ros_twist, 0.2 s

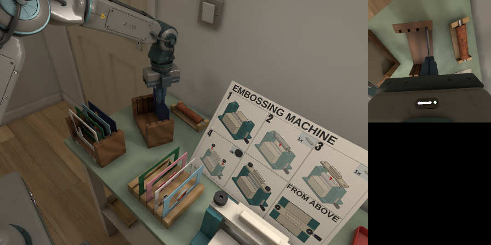R 627 154 136, 0 1 -100, 96 -28 0, 1. Camera 226 -351 608, 54 51 -66, 74 -67 8

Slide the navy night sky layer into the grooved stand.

twist: {linear: {x: -0.002, y: 0.002, z: -0.013}, angular: {x: 0.00, y: 0.00, z: 0.00}}
gripper: {position: 0.012}
